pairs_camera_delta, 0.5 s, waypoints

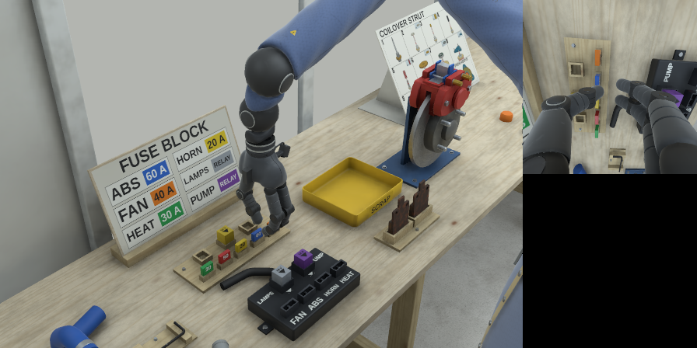R 6 100 1324, 4 83 55, 72 36 -60, 19, tips 0 -22 176, 15 20 178, -15 20 178. Camera 1688, -3 -83 -56

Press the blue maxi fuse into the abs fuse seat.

position x=-17 y=-2 z=+25 rotation rx=+0.6 ry=-0.8 rz=+0.3 grip=-5 thumb thumb_x=+0 thumb_y=+3 thumb_z=+0 index index_x=+0 index_y=-2 index_z=+0 middle middle_x=+0 middle_y=-3 middle_z=+0
